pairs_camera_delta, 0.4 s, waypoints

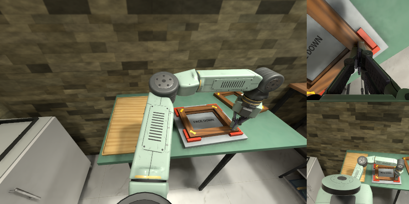R 392 113 549, 0 78 62, 81 37 -46, 0. Base. Camera 489, 0 -78 -62

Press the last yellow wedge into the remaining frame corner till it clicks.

position x=+0 y=-68 z=-60 rotation rx=+0.1 ry=-0.1 rz=+0.1 grip=+43 | base forward=+0 left=+0 turn_left=+0.0
